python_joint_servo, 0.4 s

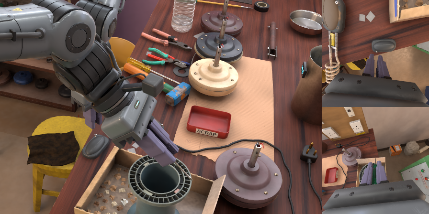R joints 109 53 -114 116 -54 -33 -34, 593 -258 267, 71 -2 -71, -2 -100 0, 13. L joints 89 3 -115 99 -65 -5 -22, 372 -21 61, 0 0 -100, -46 -89 0, 12. Torso joints 491. Camera 642 -720 782, -11 74 -66, 97 23 9
right.servo_j([1.894, 0.932, -1.984, 2.023, -0.947, -0.579, -0.587])
right.gripper.move(0.013)
left.servo_j([1.561, 0.055, -2.007, 1.735, -1.142, -0.082, -0.378])
left.gripper.move(0.012)
torso.move(0.491)

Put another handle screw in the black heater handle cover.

right.gripper.move(0.000)
left.servo_j([1.548, 0.103, -1.931, 1.647, -1.211, -0.050, -0.058])
left.gripper.move(0.016)
